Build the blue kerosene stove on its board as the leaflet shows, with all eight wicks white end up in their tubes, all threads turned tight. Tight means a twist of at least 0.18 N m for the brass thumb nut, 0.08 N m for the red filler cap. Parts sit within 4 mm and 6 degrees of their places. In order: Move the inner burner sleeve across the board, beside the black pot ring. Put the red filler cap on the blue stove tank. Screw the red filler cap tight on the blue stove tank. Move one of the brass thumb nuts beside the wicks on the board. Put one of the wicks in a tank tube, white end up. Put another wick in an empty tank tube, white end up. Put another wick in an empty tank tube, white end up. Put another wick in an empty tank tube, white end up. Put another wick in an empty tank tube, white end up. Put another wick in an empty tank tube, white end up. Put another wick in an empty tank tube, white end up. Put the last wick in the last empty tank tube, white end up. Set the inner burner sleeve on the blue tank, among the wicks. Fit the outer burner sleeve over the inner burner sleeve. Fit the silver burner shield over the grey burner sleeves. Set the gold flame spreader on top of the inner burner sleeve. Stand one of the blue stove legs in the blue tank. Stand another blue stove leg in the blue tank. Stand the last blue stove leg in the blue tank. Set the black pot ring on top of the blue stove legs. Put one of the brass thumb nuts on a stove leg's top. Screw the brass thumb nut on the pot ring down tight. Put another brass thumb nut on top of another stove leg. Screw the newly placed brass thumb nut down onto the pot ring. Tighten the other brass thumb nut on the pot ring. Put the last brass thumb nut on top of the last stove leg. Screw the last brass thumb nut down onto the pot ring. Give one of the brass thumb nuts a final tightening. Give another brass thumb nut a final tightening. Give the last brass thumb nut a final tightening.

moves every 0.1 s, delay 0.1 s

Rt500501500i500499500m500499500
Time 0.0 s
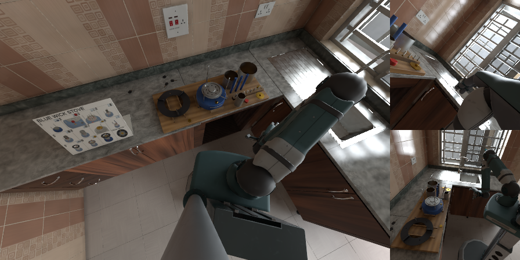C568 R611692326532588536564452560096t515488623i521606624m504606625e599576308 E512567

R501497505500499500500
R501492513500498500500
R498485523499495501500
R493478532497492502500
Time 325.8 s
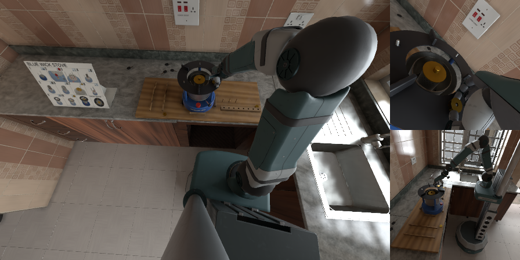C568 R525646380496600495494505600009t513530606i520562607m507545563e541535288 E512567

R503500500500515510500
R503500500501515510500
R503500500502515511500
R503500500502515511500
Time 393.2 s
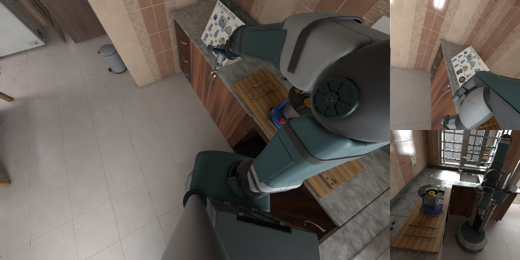C568 R524616379478598503517501599019t515523625i515571625m506543574e543529269 E512567

B500500577
B500500573
B500500569
B500500564
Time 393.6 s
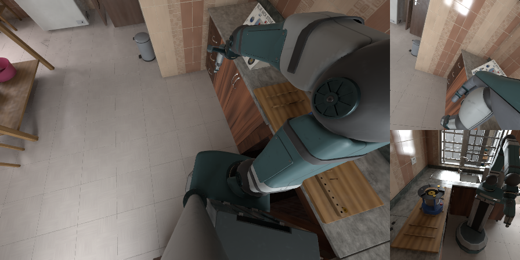C568 R524616379478598503517501599019t515523625i515571625m506543574e544529269 E512567

B500500559
B500500553
B500500548
B500500542
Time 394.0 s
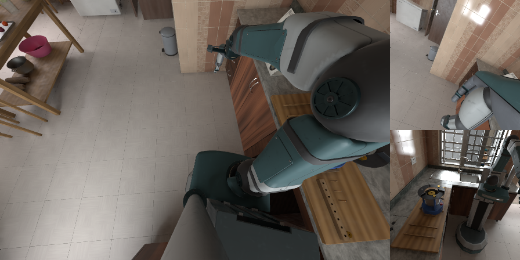C568 R524616379478598503517501599019t515523625i515571625m506543574e543529269 E512567

R501500500 B500500535
B500501528
B500501521
B500501515
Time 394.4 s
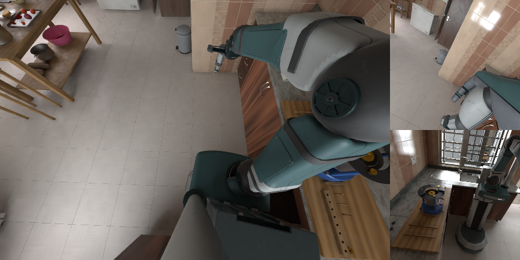C568 R524616379478598503517501599019t515523625i515571625m506543574e543529269 E512567

R501500500 B500501508
B502501502
B509501499
R500500501 B519500499
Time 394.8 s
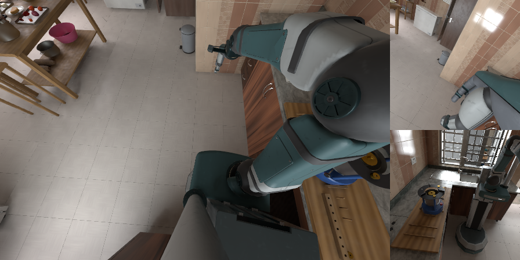C568 R524616379478598503517501598019t515523625i515571625m506543574e543529269 E512567

B529500498
B539500497
B547500497
B554500497
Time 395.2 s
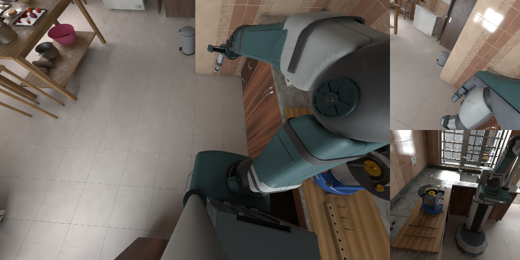C568 R524616380478598503517501598019t515523625i515571625m506543574e543529269 E512567

B560500498
B565500498
B568500499
B571500499
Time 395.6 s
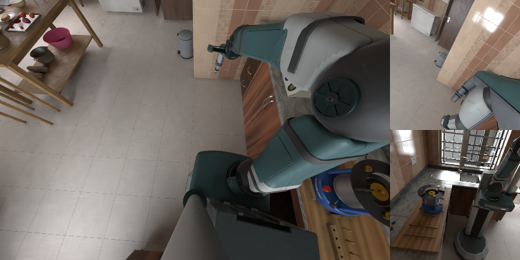C568 R524616379478598503517501598019t515523625i515571625m506543574e543529266 E512567

B572500499
B571500499
B568500499
B564500499
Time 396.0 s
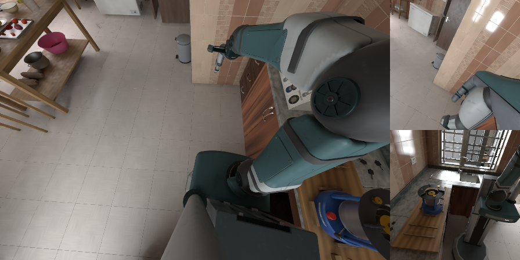C568 R524616379478598503517501598019t515523625i515571625m506543574e542529265 E512567

B559500500
B553500500
B546500500
B538500499
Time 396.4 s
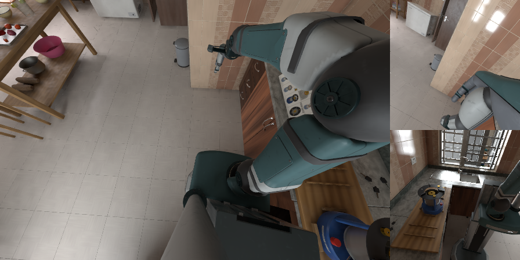C568 R524616379478598503517501598019t515523625i515571625m506543574e543529266 E512567

B528500500
B518500500
B509500500
B502500498
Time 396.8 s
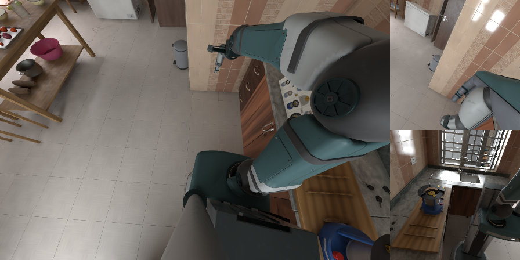C568 R524617379478598503517501598019t515523625i515571625m506543574e543529268 E512567

B500500492
B499500484
B500500475
R501500501 B500500466
